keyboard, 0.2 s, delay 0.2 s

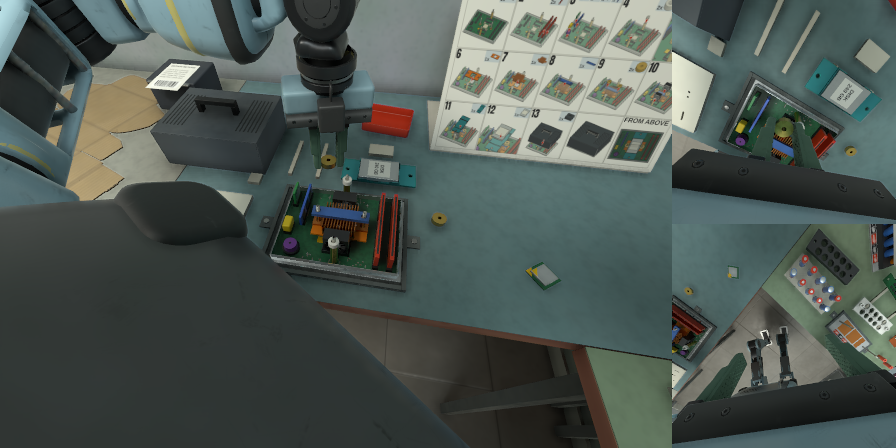R 306 82 -28, 0 100 0, 73 0 -69, 110. L -12 294 342, -1 100 -1, 99 1 15, 24. Base. Head 43 54. Camera 398, 0 81 59, 100 0 0

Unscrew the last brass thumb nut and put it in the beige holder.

L> d12 f4 w45 e3 x5
